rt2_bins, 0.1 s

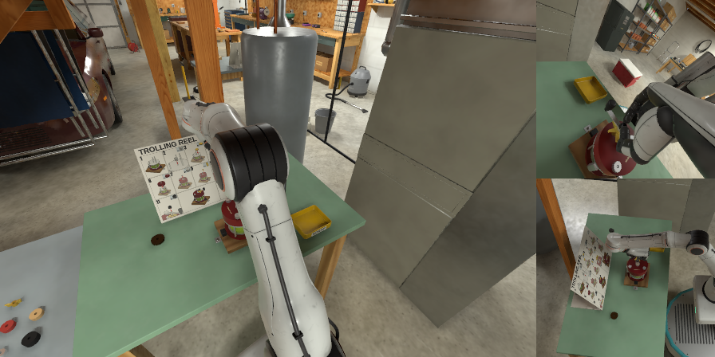R 531 -153 181, -5 -3 -100, -93 -35 6, 1, tips 23 50 155, 26 80 157, 9 63 92, -15 60 82, -31 59 75. Base. Camera 13 109 721, 64 -43 -63, -56 -83 0

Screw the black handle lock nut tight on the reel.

0 128 128 128 128 127 85 254 128 128 128 128 128 128 128 129 127 128 128 127 128 128 127 128 128 128
